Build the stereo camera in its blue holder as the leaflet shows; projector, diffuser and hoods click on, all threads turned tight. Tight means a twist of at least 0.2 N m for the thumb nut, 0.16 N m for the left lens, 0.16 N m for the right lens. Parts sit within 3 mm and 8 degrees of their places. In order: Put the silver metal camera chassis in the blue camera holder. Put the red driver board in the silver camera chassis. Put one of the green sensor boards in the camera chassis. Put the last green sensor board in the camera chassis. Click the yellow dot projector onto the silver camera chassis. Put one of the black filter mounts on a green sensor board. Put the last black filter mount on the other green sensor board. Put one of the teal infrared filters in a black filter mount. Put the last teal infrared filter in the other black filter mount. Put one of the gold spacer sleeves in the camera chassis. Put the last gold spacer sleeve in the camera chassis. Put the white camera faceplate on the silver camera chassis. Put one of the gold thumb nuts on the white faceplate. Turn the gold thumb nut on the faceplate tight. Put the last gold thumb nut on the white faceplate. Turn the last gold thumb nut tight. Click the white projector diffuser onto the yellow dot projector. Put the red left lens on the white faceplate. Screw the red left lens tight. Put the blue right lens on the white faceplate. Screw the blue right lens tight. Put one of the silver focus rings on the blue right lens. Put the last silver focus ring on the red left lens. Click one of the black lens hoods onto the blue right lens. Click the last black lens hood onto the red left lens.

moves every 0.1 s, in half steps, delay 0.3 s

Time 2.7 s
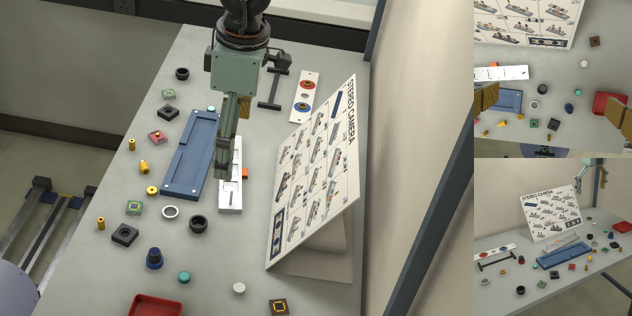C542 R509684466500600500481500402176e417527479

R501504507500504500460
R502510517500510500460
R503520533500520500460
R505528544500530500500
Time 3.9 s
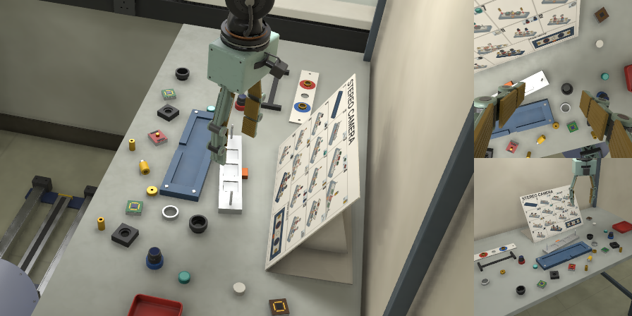C542 R511695484499600499443499418101e424531488

R507536558501536499500
R506534560501536499500
R506536557501538499500
R506536557501538499500
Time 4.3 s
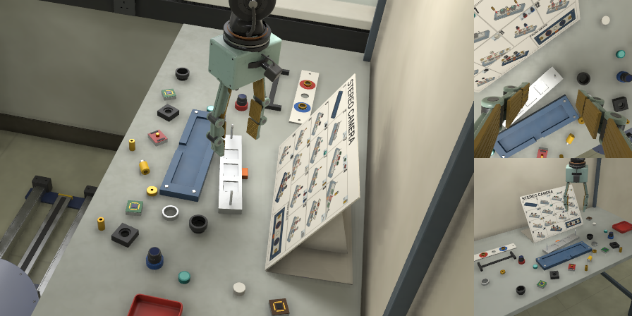C542 R512703496500600499423499436088e429535495

R506538557501536499500
R506538557501536499500
R506542554501538499500
R508542550503536497500
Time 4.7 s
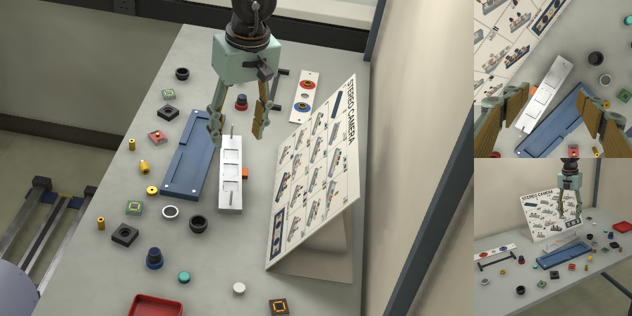C542 R514710508499600499409499460088e434539502

R505540541503532497500
R504538531503526500500
R502528520503516500500
R501522510501508499500
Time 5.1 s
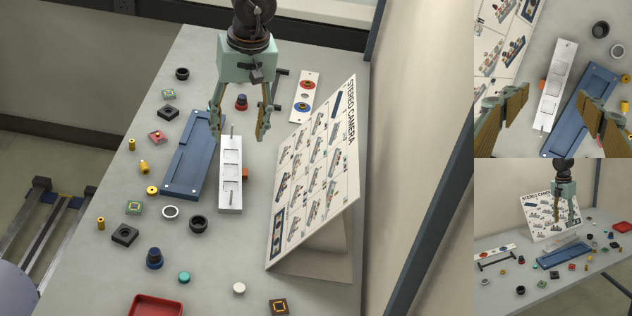C542 R515720520500600499401500489088e439545509

hold
R500504500501502499500
hold
hold
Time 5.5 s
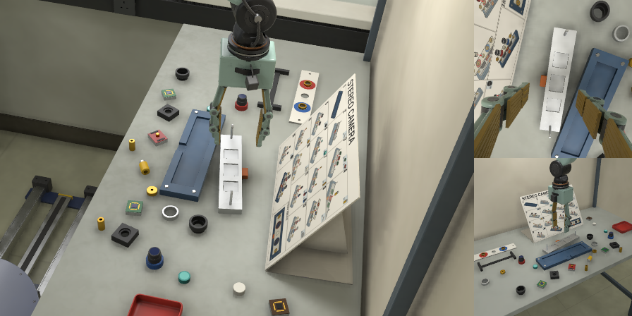C542 R516725524499600499400499500088e442549512

R500510500
R499522499
R499546499
R497562500
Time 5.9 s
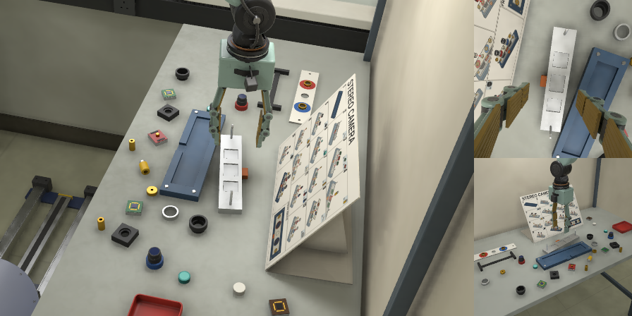C542 R516726524500600500400500500088e443549512

R496576498
R499576499
R499566499500500497500
R500550500
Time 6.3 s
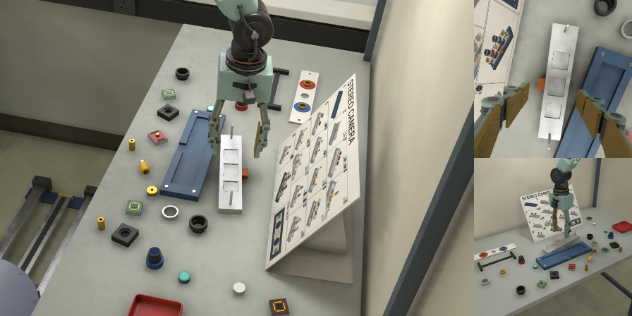C542 R515736524499600500400499500088e447554512

R499530501
R497520500
hold
R500502500
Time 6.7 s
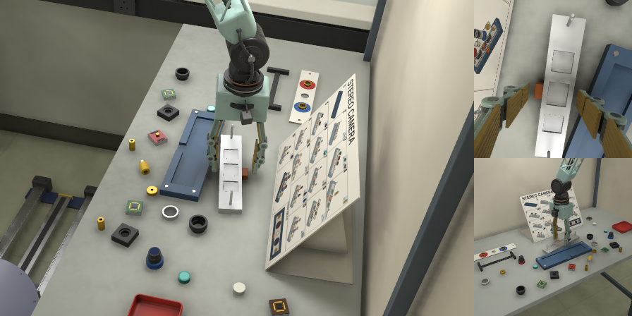C542 R515748523500600500400500500088e454563513

hold
R500500500500500500460
R500500500500500500460
R500500500500500500460
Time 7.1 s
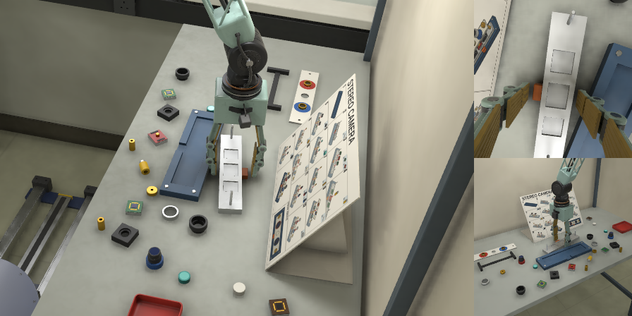C542 R515750523500600500400500500088e455564514

R500500500500500500460
R500500500500500500490
R500500500500500500490
R500500500500500500490
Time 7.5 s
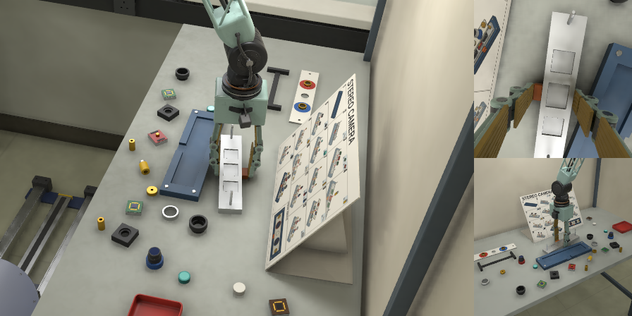C542 R515750523500600500400500500071e455564514

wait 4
R500488500
R500474500
R500448500500496500500
R500434500500492500500
R499438501500480500500
R497462503499470501500
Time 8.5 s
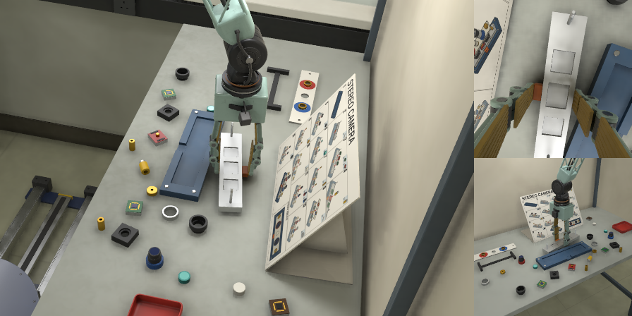C542 R515747523501600500400501500071e454563514

R494480505499464501500
R491486505500462500500
R487486507500462500500
R488488508500464500500
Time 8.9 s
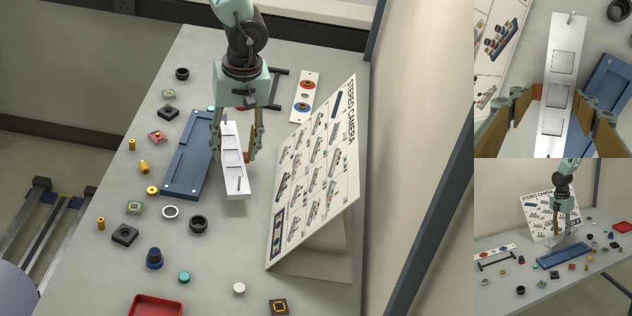C542 R514738524501600500401501486071e448555513

R487488509500464500500
R487488509501464501500
R486490508501464501500
R487492509500464500500
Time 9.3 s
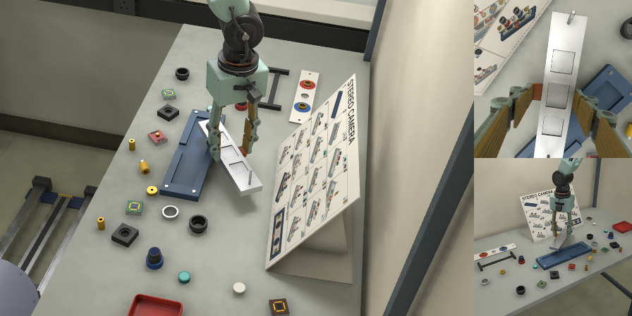C542 R512736525501600500410501456071e446553514

R487494509500464500500
R484492509500464500500
R484494509500462503500
R484494509500462500500
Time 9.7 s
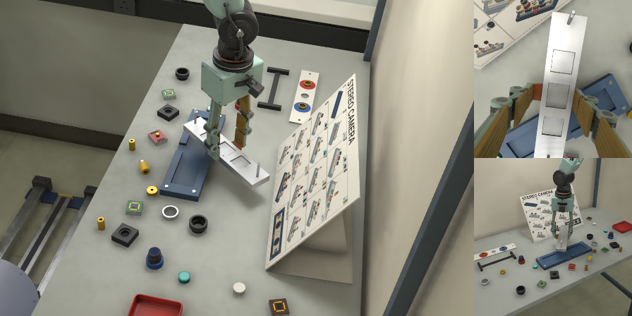C542 R509735527502600501425502434071e444552514

R487494509500464500500
R486494508500464500500
R486494508501464501500
R487496509501462501500
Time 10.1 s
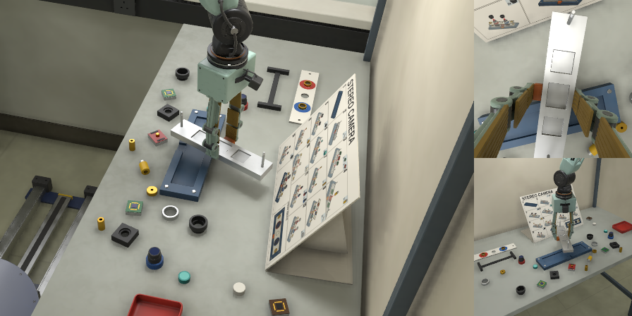C542 R506735529501600501444502417071e443550516

R487494509500462500500
R487494509500464500500
R484494509500464500500
R484496509501464501500
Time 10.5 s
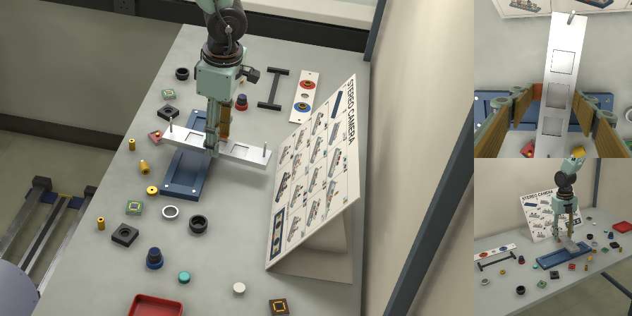C542 R503734531501600502473502404071e442549516

R484496509501462501500
R486496508501462501500
R485498511500464500500
R485498511500464500500
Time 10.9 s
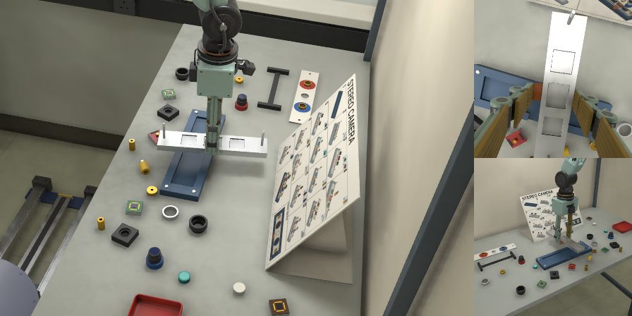C542 R500734533501600503500503400071e441548518

R486498508500462500500
R487496507501462501500
R486498508501464501500
R487500509500464500500
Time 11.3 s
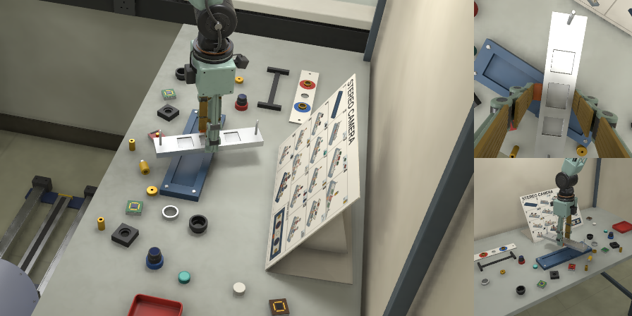C542 R497735535500600503528503404071e440548519

R484500509500464500500
R486500508500464500500
R487500509501462501500
R487502509501462501500
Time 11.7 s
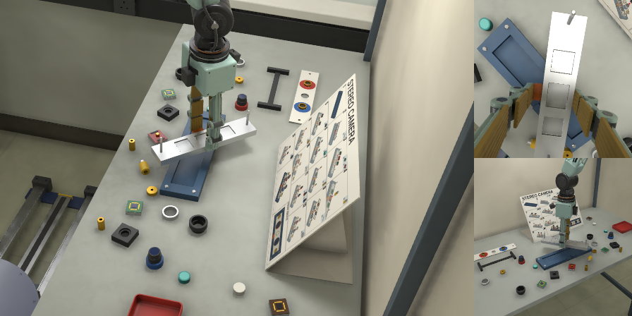C542 R494735537499600503553504416071e439548520

R487502509501464501500
R488504508500464500500
R490504507500462500500
R490506507500462500500
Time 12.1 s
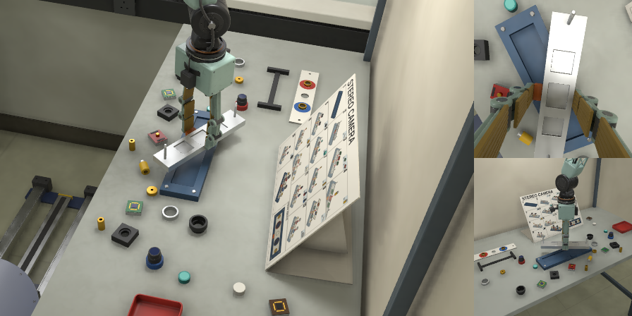C542 R491736539497600504575505434071e439548521

R490508504500464500500
R493510504500466500500
R494510503500468500500
R494506503500472500500
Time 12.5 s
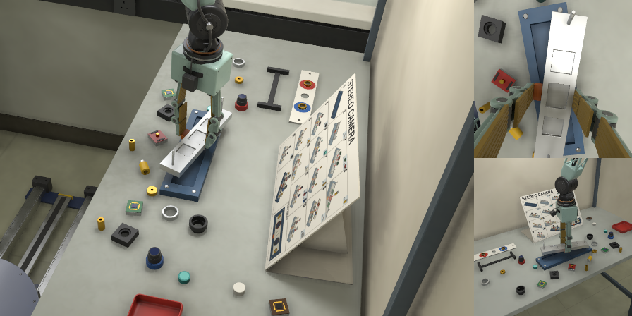C542 R489738540496600503590505457071e440549523

R496506501500482500500
R499506501500490500500
R500504500
hold
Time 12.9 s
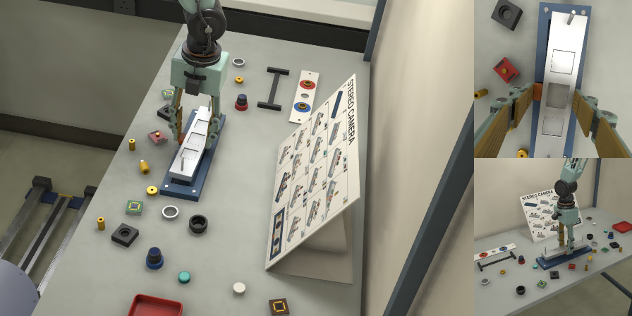C542 R488741541496600502598505478071e441551525

hold
hold
hold
R500502500501498501500
R500508500
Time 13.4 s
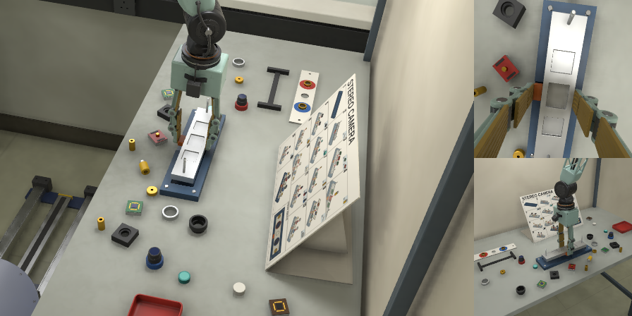C542 R488742541495600502598505481071e442552525

R500510500
R500506500
R500502500
R500502500
R501498499
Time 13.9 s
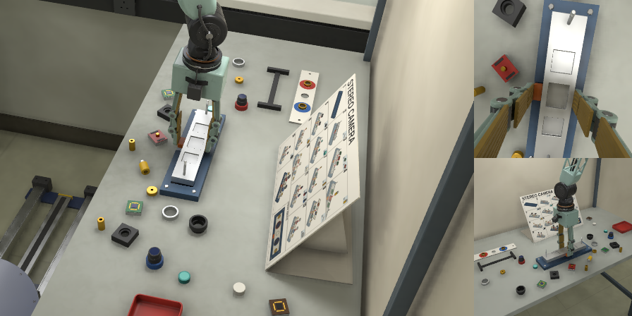C542 R488744541494600502598506482071e444553525

R503498497
R504496496
R504498496
R503498497497500497500
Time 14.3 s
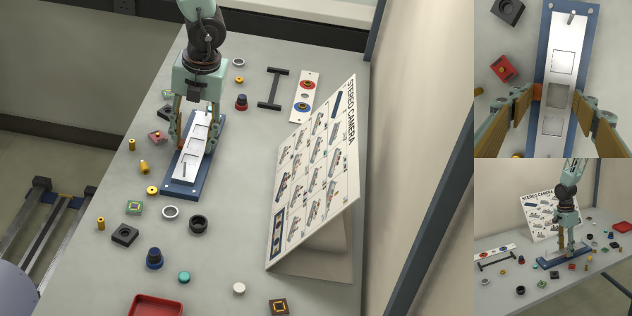C542 R488746541495600503598506482071e444554525

R501500499496500493500
R500500500496500490500
R500502503496500493500
R501502501
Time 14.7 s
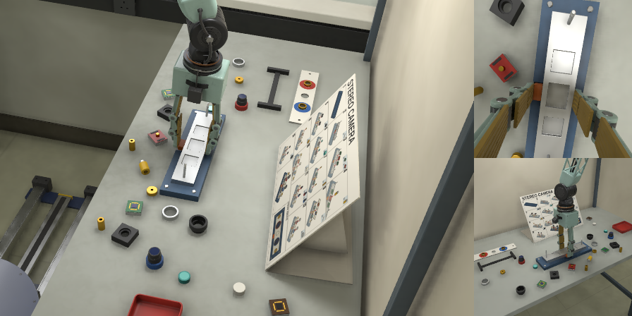C542 R488746540494600502598506481071e445554525

R503502500
hold
hold
R503502500501500499510
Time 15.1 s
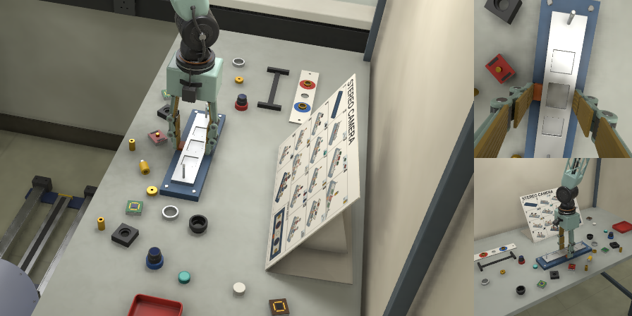C542 R488747541499600500598501481071e443554527

hold
hold
R497500500
hold
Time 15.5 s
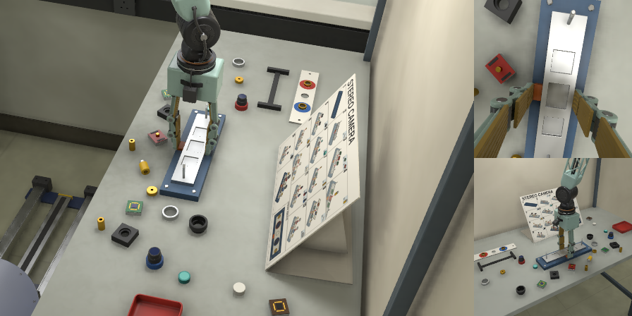C542 R488747541499600500598501481071e444554527

hold
R500500500
hold
hold
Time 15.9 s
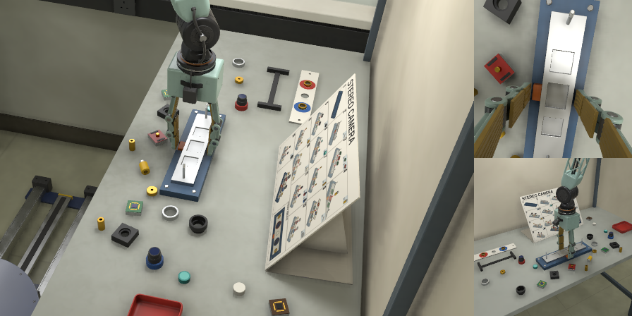C542 R488747541500600500598501481081e444554527

R500488500
R499476501500502500478
R493468504500510500500
R484470509500522500500
R471478516500532500500
R461484520500536500500
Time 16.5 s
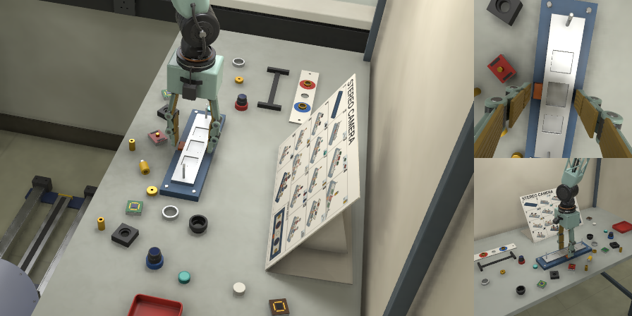C542 R488744541500600501598500480079e442552527

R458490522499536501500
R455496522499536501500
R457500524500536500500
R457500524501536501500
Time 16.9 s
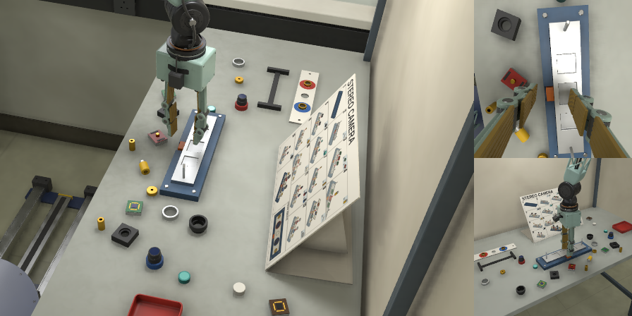C542 R483740543501600501592500461059e437547528

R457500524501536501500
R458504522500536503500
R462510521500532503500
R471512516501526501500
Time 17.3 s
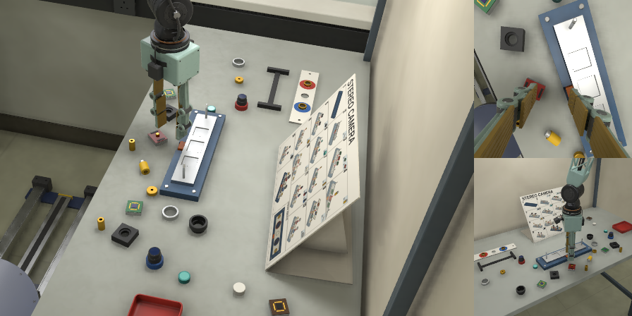C542 R472740549501600500576499436059e433545533

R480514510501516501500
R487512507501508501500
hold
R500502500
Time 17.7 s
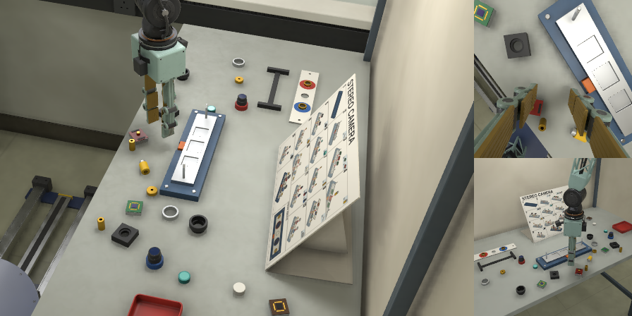C542 R465741553501600500561499421059e430545538

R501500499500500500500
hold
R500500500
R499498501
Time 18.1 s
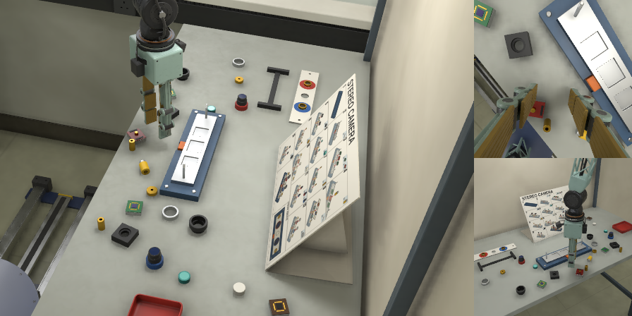C542 R464743553500600500559500419059e431546539

R497490500499500501500
R490484501497502503500
R472480502497504506500
R450484502497504506500
R443492503495504507500
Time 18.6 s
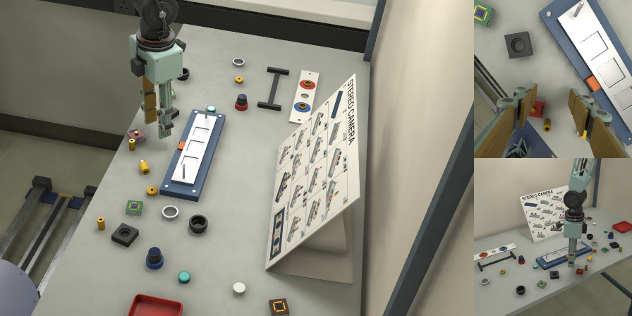C542 R464742553500600500559500419059e431545539

R447500505495502507500
R464506503
R479508501498500504500
hold
